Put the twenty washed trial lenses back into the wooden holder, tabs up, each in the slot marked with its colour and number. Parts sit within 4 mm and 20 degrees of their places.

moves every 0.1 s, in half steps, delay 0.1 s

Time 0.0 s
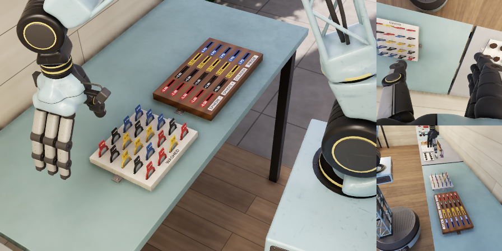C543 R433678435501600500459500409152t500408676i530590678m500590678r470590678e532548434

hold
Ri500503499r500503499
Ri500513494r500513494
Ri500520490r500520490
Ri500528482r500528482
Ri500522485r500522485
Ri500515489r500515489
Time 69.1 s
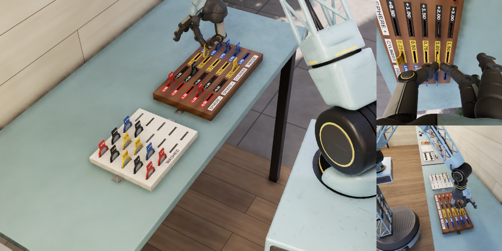C543 R505724587492600505416490553000t500488675i530595676m500510677r470598675e533578499

R500504500
hold
hold
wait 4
R500504500
R501508498
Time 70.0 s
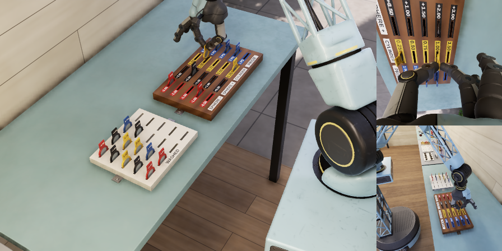C543 R505725587491599506416490553000t500488675i530595676m500510677r470598675e533578499

R501514498
R500518500
R500520500
R500518500
R500510500
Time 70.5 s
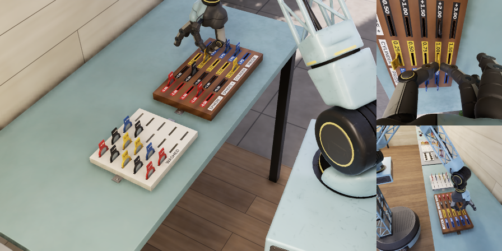C543 R506729587492599505416490553000t500488675i530595676m500510677r470598675e533580501

hold
R500500500
hold
Rt500506497m500490496r500499500
Rt500502499m500497499
R500502500t500499500m500501500r500501500
Rr500501500
Rt500499500m500501500
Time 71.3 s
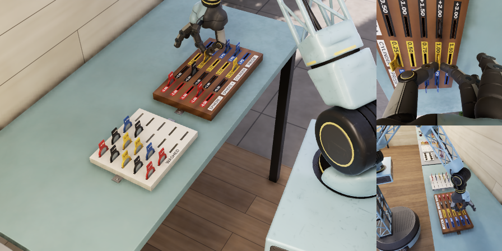C543 R506730587491599506416490553000t500487675i530595676m500511678r470598675e532581502

Rt500499500
Rt500497500m500503500
R500496500t500496500
R500490497
R494482488i500514493m500502500r500513492
R485478473i500517491r500515491
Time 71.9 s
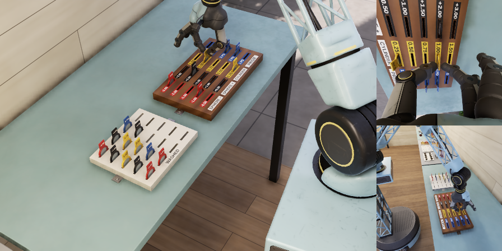C543 R505729587491599506416490553008t500483675i530596676m500514678r470599675e533580502

R473476456t500499500i500517490r500515490
R464480439i500515489m500501500r500513490e479472456
R454484426i500513490r500511491e474470449
R447490412i500510492r500510492e474470446
R445494408i500506495e475472445
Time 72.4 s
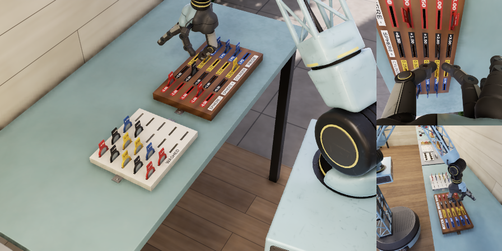C543 R496724571491599506416490553010t500482675i530621660m500516678r470620661e529573491

R445498408e475478447
R445500408e474480449
R445500408e475482447
R445500408e477484449
R446500410e477486449
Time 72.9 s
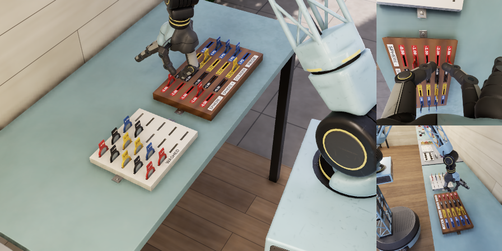C543 R481724546492599506416490553010t500482675i530624657m500516678r470625657e522567476

R446500410e477486449
R445502408e475490447
R445504408e474492449
R445508408e474496452
R448512414e473500456
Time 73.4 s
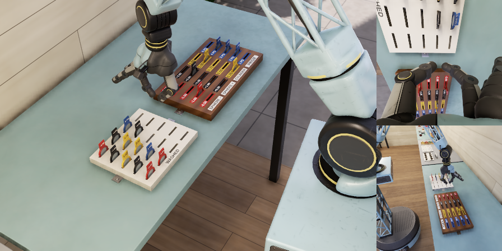C543 R466724521492599506416490553010t500482675i530624657m500516678r470625657e515563462

R453516420e472504461
R462518435e473506469
R470518451e478508480
R481514470e485508490
R491510483e491506495
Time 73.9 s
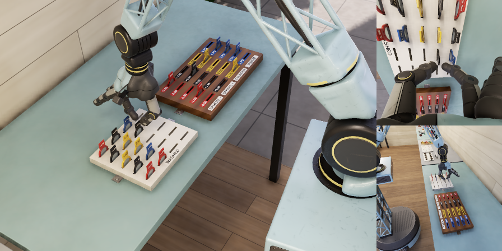C543 R456728504492600506416490553010t500482675i530624657m500516678r470625657e508564452

R496508492e494504501
R498506499e496504505
R502504501e499502504
Re500502503
hold
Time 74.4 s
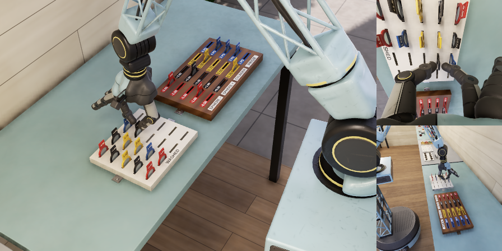C543 R455730502492600506416490553010t500482675i530624657m500516678r470625657e506565451

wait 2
R500502500t500503500m500497500
R498502499t500504500m500496500
Rm500496500
R500500500t500504500m500496500
Rt500504500m500496500
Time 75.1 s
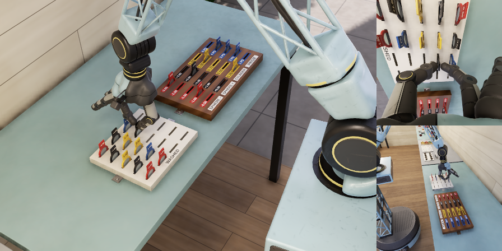C543 R455730502492600506416490553004t500485675i530624657m500513678r470625657e506565451

R500498500t500504500m500496500
R500488500t500501500m500498499
R500476500t500503498i500497503m500492496r500497502
R500460500t500507496i500493506m500487493r500493506
R502446501t500508496m500486494r500493506
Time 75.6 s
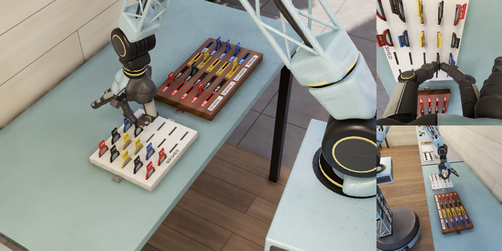C543 R455728502492600506416490553000t500487676i530624657m500510678r470624658e508564450

R511442509t500508496i500492506r500492506
R522448517t500508497i500492506r500492506
R538462532i500492506r500492506
R552474543i500492505r500492505
R564486555i500492505r500492505
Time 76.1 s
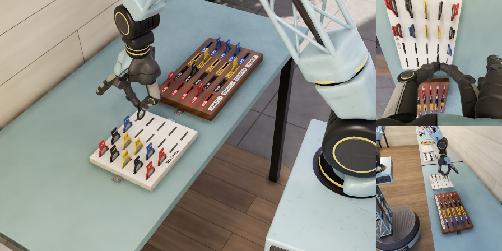C543 R459715506492599506416490553000t500488675i530612667m500509677r470613667e517557447

R573496562i500492505r500492505
R575500566i500492505r500492505
R575500566
R576500565
R579500564
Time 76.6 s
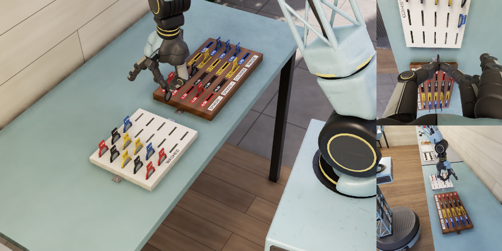C543 R478713522492599506416490553000t500488675i530601674m500509677r470601674e526555456

R578500566e524502534
R576500565e521504534
R575506564e522508540
R576514565e523512546
R573524562e519518550
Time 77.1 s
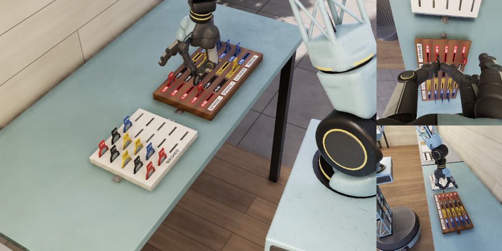C543 R499713540491599505416490553000t500488675i530600675m500509677r470600675e534556467

R565532556
R554534545
R541532535500500500500
R527526524
R514518511
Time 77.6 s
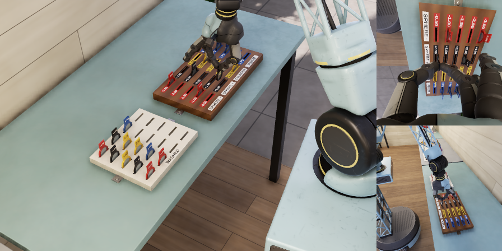C543 R516721554491600505416490553000t500488675i530600675m500509677r470599675e539561480

R505510504
R502506501
hold
R501502498
hold
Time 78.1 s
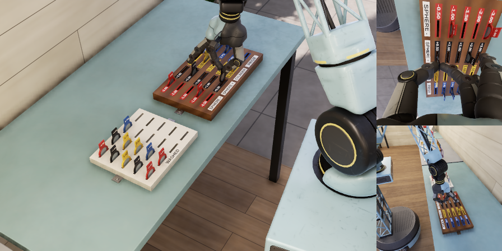C543 R517725556491599505416490553000t500488675i530600675m500509677r470599675e539563483

hold
hold
R500500500
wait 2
R500502500
R502506501
R502512501
R500518500
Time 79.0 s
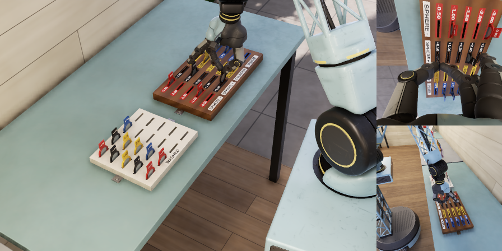C543 R518725556491599505416490553000t500488675i530600675m500509677r470599675e539563484

R500520500
R500518500
R500510500
R498504499
hold
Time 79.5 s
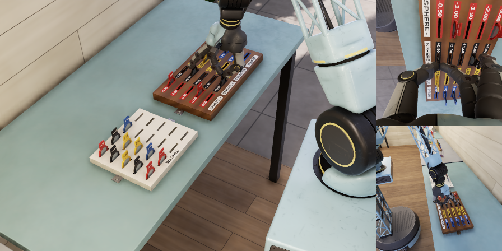C543 R518730556491599505416490553000t500488675i530600675m500509677r470599675e538566487

hold
R500500500t500506497m500491496
R500502500t500502499m500497499
Rt500499500m500501500
hold
Rt500499500m500501500
R500498500t500499500
R500488500t500496500m500503500
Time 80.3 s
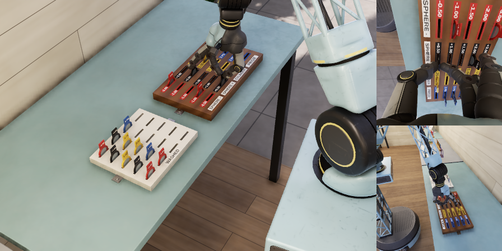C543 R518730556491599505416490553002t500486675i530600675m500511678r470599675e538566487

R498478499t500496500
R489470491t500497500i500502499m500503500r500502499
R475470483i500513492m500502500r500513492
R458480472i500514491m500502500r500519488
R444494461t500499500i500513491r500518487
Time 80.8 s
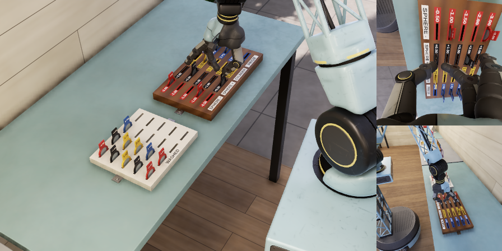C543 R515724554491599505416490553008t500483675i530603673m500514678r470602673e538563482

R429500452i500512491r500512491
R416500445i500511491r500508493
R412500441i500509493r500505495
R413500439
R413500439i500503498r500505496
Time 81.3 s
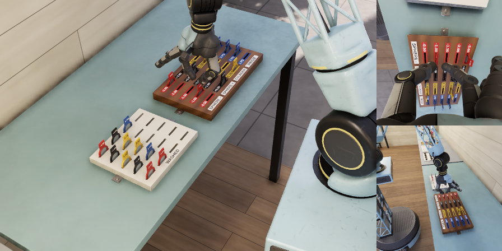C543 R495724541492600505416490553011t500482675i530622659m500516678r470621660e528561473

R413498439r500505496e452504455
R413500442e452506455
R413500442i500502498r500503497e456508458
R413500442e460508461
R413500442
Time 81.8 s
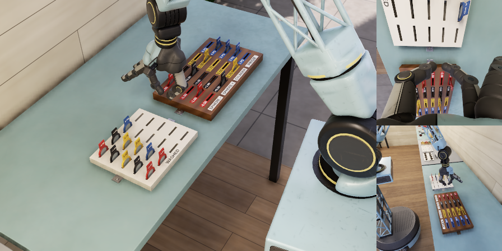C543 R472724525492600505416490553011t500482675i530623659m500516678r470624658e516563461

R418500443
R425502449
R439512458
R453524469
R470528479
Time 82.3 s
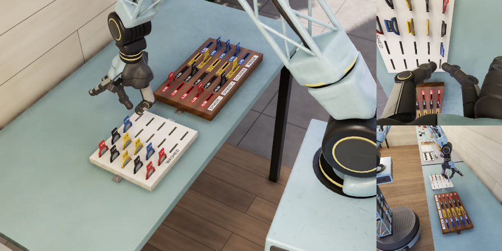C543 R451725510492600506416490553011t500482675i530623659m500516678r470625657e505566451

R483524489
R494516495
R498508499
R500502500500500500500
hold
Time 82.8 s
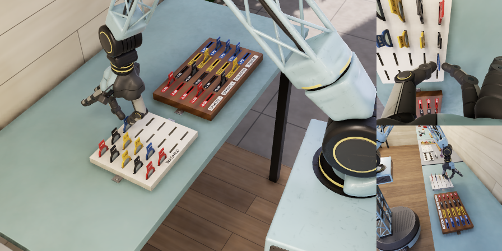C543 R446730507492600505416490553011t500482675i530623659m500516678r470625657e501569451

hold
R502500501
hold
hold
hold
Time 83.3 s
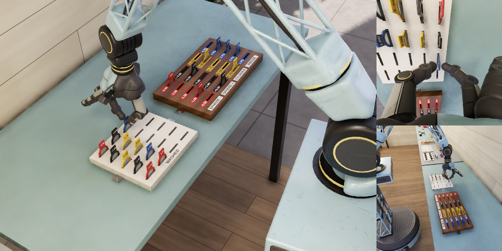C543 R446730507492600505416490553011t500482675i530623659m500516678r470625657e501570452

R500502500t500502500i500502498m500497500
R500504503t500504500m500496500
hold
Rt500504500m500496500
Rt500504500m500496500
R500498500t500504500m500496500
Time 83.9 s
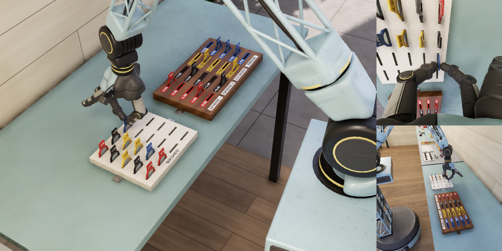C543 R446731508492600505416490553002t500486675i530622659m500511678r470625657e501570452

R500488500t500499500m500499500
R500476500t500503499i500501499m500494497r500498502
R501458498t500506497i500497502m500488494r500493506
R502446501t500509496i500493506m500486493
R507444511i500492506m500488494r500492506
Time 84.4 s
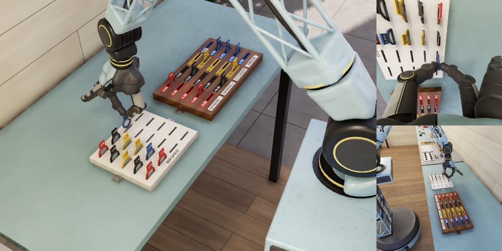C543 R447724508492600506416490553000t500487675i530619662m500509677r470621660e503567450

R514448524i500494505m500487495r500492506
R527460544i500495504r500492506
R537474560t500508497i500494504r500492505
R546488574i500496503r500492505
R551496583i500498501r500492505
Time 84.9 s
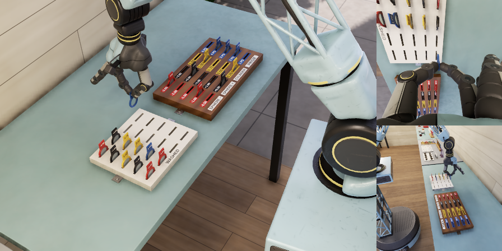C543 R453713518492600505416490553000t500487675i530607671m500509677r470609669e511562451

R555500589r500492505e513510545
R555500589t500509496r500492505
R555500589
R554498590
R555500589
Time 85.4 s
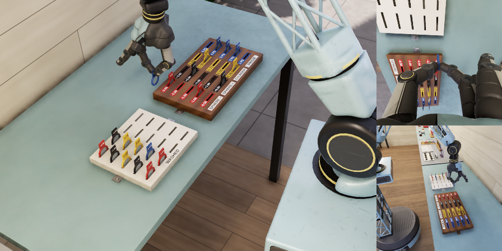C543 R468713542492600505416491553000t500487675i530603673m500509677r470599675e515564464

R553500588
R555500589
R555500589
R555500586
R553500588
